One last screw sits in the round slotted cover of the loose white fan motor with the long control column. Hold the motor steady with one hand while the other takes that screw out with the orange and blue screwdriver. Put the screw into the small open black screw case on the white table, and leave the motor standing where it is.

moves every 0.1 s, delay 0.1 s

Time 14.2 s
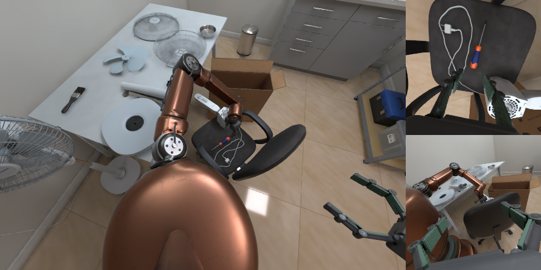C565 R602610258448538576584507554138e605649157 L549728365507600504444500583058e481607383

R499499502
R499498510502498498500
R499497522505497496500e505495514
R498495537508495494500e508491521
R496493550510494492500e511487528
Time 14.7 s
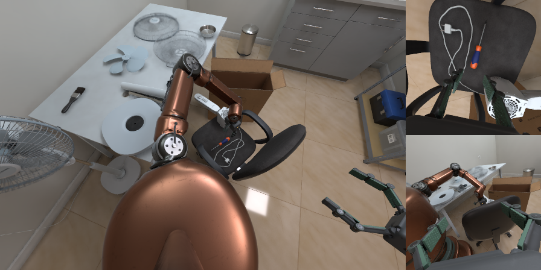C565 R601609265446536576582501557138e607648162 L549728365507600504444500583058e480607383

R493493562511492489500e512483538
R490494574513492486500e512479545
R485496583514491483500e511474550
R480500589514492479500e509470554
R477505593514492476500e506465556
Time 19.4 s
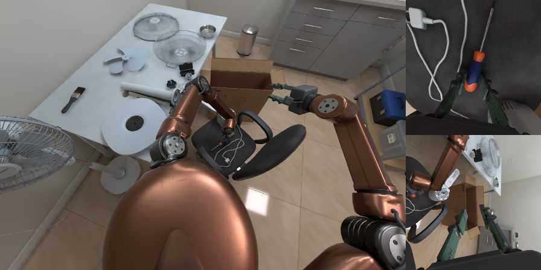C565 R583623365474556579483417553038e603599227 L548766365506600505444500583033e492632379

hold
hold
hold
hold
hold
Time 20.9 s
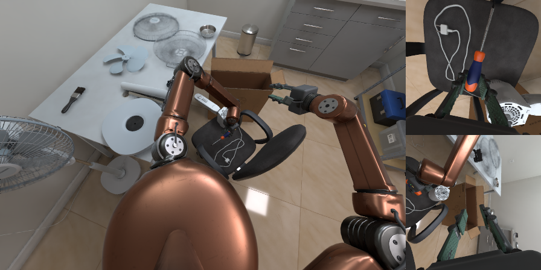C565 R583623366474556579483417553038e603599227 L548728365507600505444500583032e480607383

L496434501499492500500
L492436503499484500500
L488441505499477500500
L485450507499469500500
L481460509498463500500
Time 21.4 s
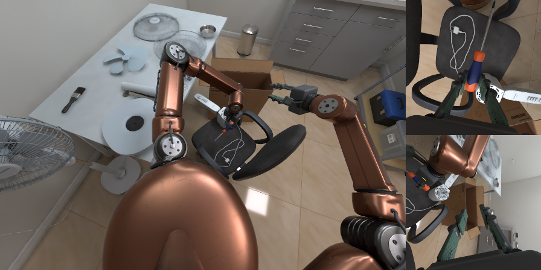C565 R583623366474556579483417553038e603600227 L545702366506600506427500569032e468595382

L479466509498460500500
L479467510498460500500
L480467509499460499500
L480467509499459499500
L479468509499459500500
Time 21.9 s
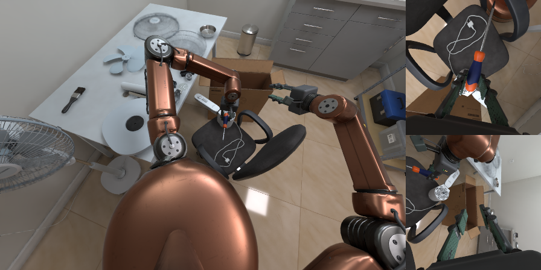C565 R583623366474556579483417553038e603600227 L535686371503600506401503513032e455588379

L479467509498459500500
L479467509498460500500
R498499500 L480467509498460499500
R490501501 L479467509499459500500
R479504504 L480467509499459500500
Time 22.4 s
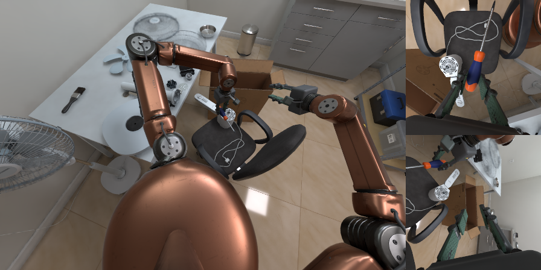C565 R582623366474556579483417553038e603600227 L526672375501600505413503450032e442584375

R464507507 L479467509499459500500
R453509509 L479467510498460499500e477499489
R446510510 L479467510498460499500
R444511511 L480467509499460499500
R443510511 L480468508499459500500
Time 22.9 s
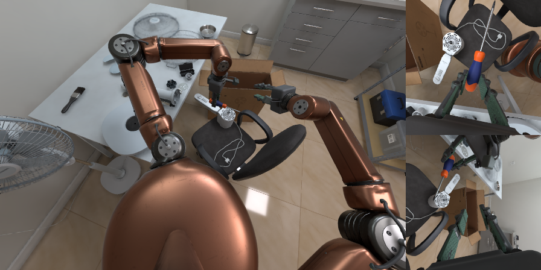C565 R561627370475556579483417553038e598595233 L515655380500600502467502406032e429582369

R444511510 L480468508499460500500
R444511510500500499500 L480470508498462500500
R446510510e474477523 L483473507499467500500
R456508508 L487479506499475500500
R468506506 L491486504500483500500
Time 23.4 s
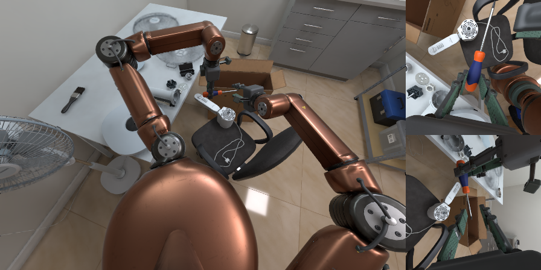C565 R539632375475556579482417553038e590588241 L508643383499600500519501402032e423581365

R483503503 L496492501500491500500
R493501501 L499497500500496500500
hold
hold
R500499499
R499500500
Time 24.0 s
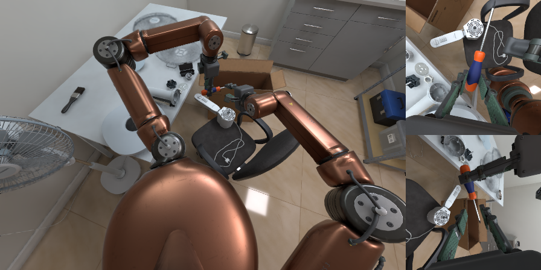C565 R532633376475556579482417553038e585585245 L506640384500600500530500405032e422581364

R497505508
R494512517
R492519527
R490522531
R490520529
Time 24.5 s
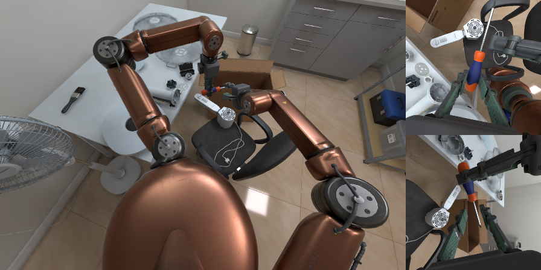C565 R530639384475557578482418554038e580593252 L506640384500600500530500405032e422581364

R492516523501501500500
R496509514
hold
R500500500
R499500499500500500462
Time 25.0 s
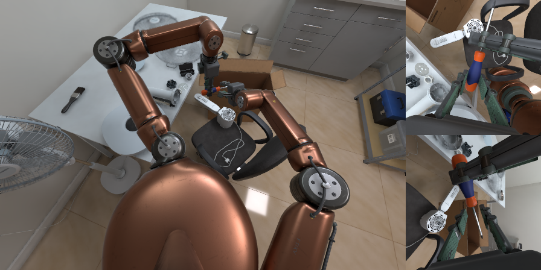C565 R528644391475556579483417553038e575598257 L506640384500600500530500405032e422581364

hold
hold
R500499499
hold
hold
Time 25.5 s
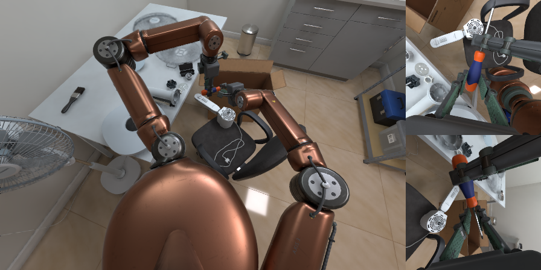C565 R527643391475556579483417553009e575598257 L506640384500600500530500405032e422581364

hold
hold
hold
hold
hold
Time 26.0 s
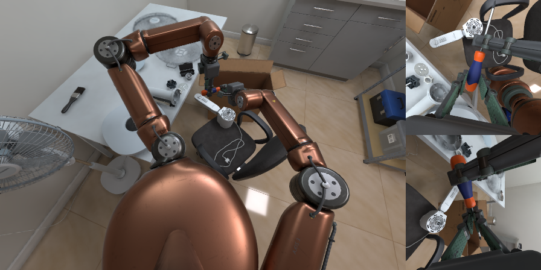C565 R527643391475556579483417553003e574598257 L506641384499600499529500404032e422581364

hold
hold
hold
L500498501501499500522
hold
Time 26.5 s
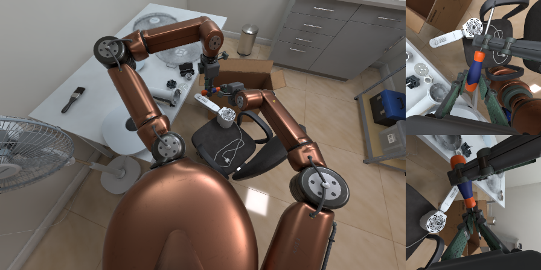C565 R527643391475556579483417553003e574598257 L506640384499600499529500404033e422581364

hold
hold
hold
L500500499
R500499499499502503500 L499498501501502499500
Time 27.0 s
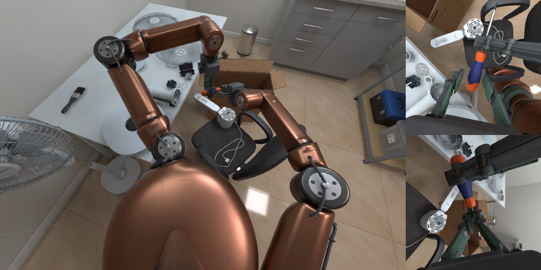C565 R528644391475556579483417553003e575598257 L506640384499600500530500405054e422581364

R500499499498506509500 L499494503504506499500
R500499499495512517500 L499488508506513497500e494504497
R500499499493517525500 L501482512508521496500
R500499500491521530500 L503480517507527494500
R500499500490522532500 L506480519504530493500
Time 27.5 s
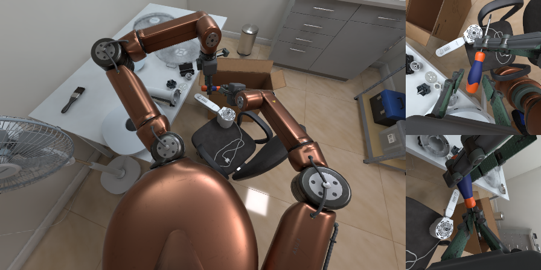C565 R527643391475556579517422560003e575597257 L506635388505600508507508401054e419582363

R500499499490523532500 L510481520500532491500
R500499499490523532500 L515483520495533490500
R500499499490523532500 L519485519490533490500
R500499500489523533500 L522488517485533491500
R501500500489523533500e497492500 L526491515480532491500
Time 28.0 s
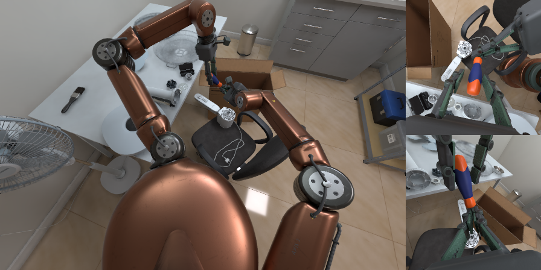C565 R527643391476556579567450556003e574594257 L512628396520598494463502407054e421582364

R501500500490523533500 L527495513476531492500
R500499499491521530500 L526497510475527494500
R500499499493517524500 L522499506477521496500
R500499499495511516500 L516500502484513498460
L508500500492506500460
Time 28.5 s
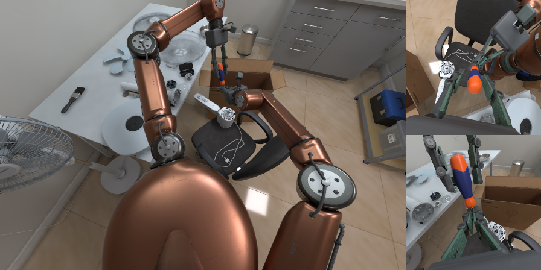C565 R527644391475556579594495533003e572591257 L523626402518585451427478435054e444583375

L502499499498502500460
L500499499500500500460
L499500499500500500460
L500500499500500500465
R498499499501500500500
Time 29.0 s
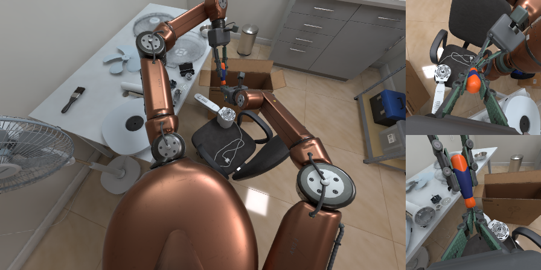C565 R528644391475557579595500530003e572591257 L524626402516583446425475439028e451584377

hold
hold
R499498499
hold
hold
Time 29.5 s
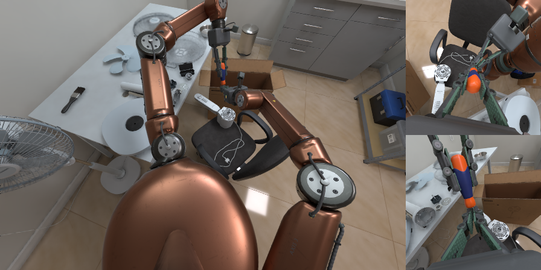C565 R528644391475557579595500530003e572591257 L524626402516583446425475439027e451584377

R499498499501499500525
hold
hold
hold
hold
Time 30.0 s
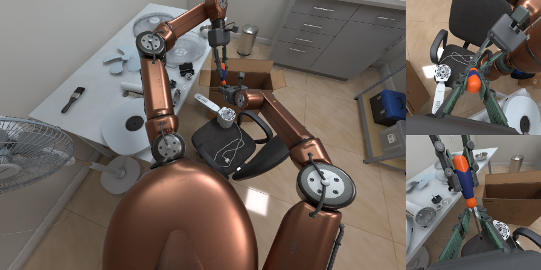C565 R527643391475556579595500530031e573591257 L524626402516583446425475438027e451584377

hold
R501497495
R503493490
R506487482 L502499501502500501500
R508482474 L506500503505499502500
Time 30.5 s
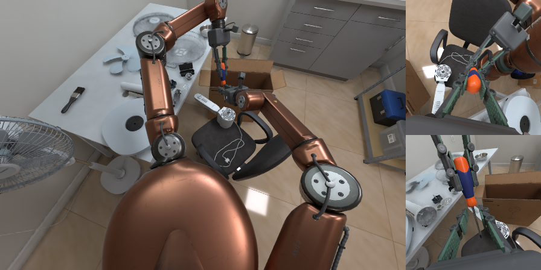C565 R528642389475556579595500530031e574589256 L524626402517583446425475438027e451584377

R508481472 L513502508510499504500
R507483476500500500500 L520504512516498505500
R504489484 L528506518521497507500
R503494492 L533507522525496509500e526490501
L535507523526496510500e530488500
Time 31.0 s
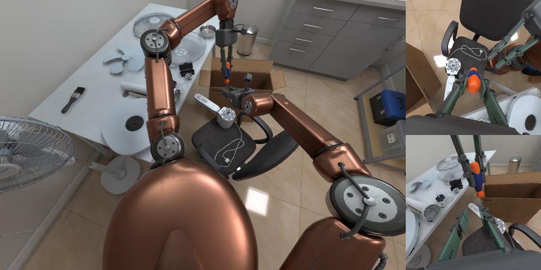C565 R531635379475556579595500530031e580578248 L532628407511593466429483432027e456583378

L533505521525497509500
L526504517521498507500
L518503512515498504500
L511501508510499502500
hold
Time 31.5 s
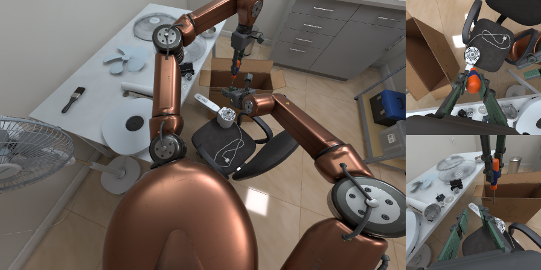C565 R531635379475556579595500530031e580578248 L545631416500600497433498426027e468579378

hold
L500499499
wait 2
L500500499
R499499499 L500501499
Re499498500 L500504499e501508502
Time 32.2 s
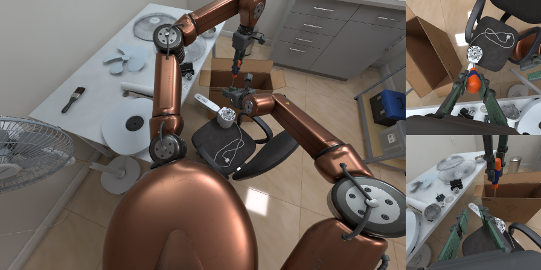C565 R531635379475556579595500530031e580578248 L546631416500600500433500426027e469579378

L500506499e502515504
Re500501500 L500509500500500501500e502518504
R501498500e501502500 L500511500e502517503
Re502503500 L500513499e501518503
Re502504500 L500515499e500521504
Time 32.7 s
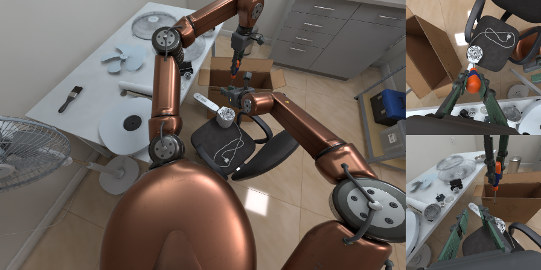C565 R528631377475556579595500530031e577574246 L543631415499600500433500426027e466582378

Re502504499 L501516500e500522504
R499498499e503506500 L499519500e500524504
Re503508500 L500521499e500527504
Re503508500 L500521499e500528505
Re503509500 L500522499e501529505
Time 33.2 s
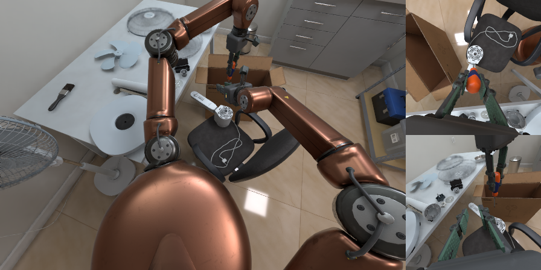C565 R522621374475556579595500530031e572568243 L536631412499600500433500426027e459584377

Re503509500 L500523499e500529505
Re504510500 L500525500e500529505
Re503509500 L500526500e500527504
Re503510500 L499526499e500527504
Re504512500 L500526499e500528504
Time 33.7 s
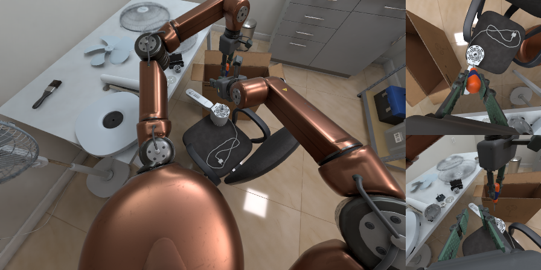C565 R514611371475556579595500530031e565561239 L529631408499600500433500426027e451584375

Re504513500 L501526499e500528504
Re504513501 L500526500e500528504
Re503512501 L499524499e500526503
Re503513501 L499523499e500525503
Re504514501 L499522499e500525502
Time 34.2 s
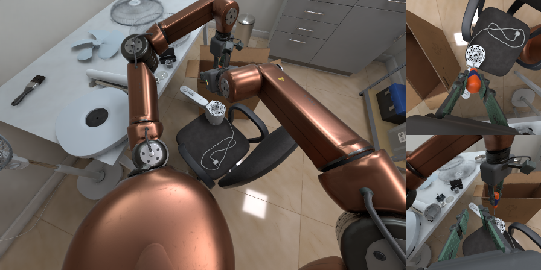C565 R503598366475556579595500530031e556553234 L518630403499600500433500426027e440583371

Re504515501 L500522499e501525502
Re504515501 L500521499e501525502
R499500499e503515502 L499519499e501523502
Re503513502 L499517499e500519501
Re502512502 L499515499e500515500
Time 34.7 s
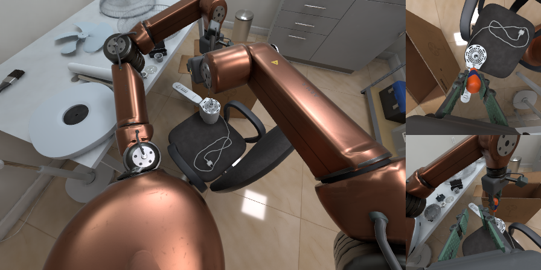C565 R491582360475556579595500530031e546545229 L505626397499600500433500426027e427580366

R500499499e502510501 L500513499e500512500
Re502509501 L500512499e500510499
Re502507501 L500510499e499507499
Re501506501 L499507499e499505499
L499504499e499503499
